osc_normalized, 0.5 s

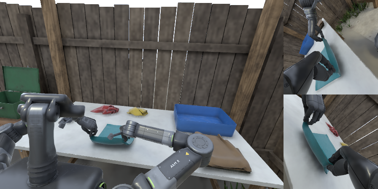R 504 -116 89, 24 0 -97, 83 52 20, 0, tips 14 40 124, 22 50 126, 3 48 126, -13 47 122, -28 49 109. L 505 107 89, 24 0 -97, -3 100 -1, 0, tips 10 -44 122, 21 -43 123, 6 -55 128, -12 -47 121, -27 -49 110. Base. Camera -146 -290 641, 93 11 -35, 13 -99 4

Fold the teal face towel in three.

[-0.046, 0.001, -0.037, -0.004, 0.036, 0.008, 1.00, 0.000, 0.000, 0.000, 0.000, 0.000, 0.000, 0.000, 0.000, 0.000, 0.000, 0.000, 0.000, 0.000, 0.000, 0.000, -0.044, 0.002, -0.035, 0.004, 0.026, 0.001, 1.00, 0.000, 0.000, 0.000, 0.000, 0.000, 0.000, 0.000, 0.000, 0.000, 0.000, 0.000, 0.000, 0.000, 0.000, 0.000, 0.000, 0.000, 0.000]
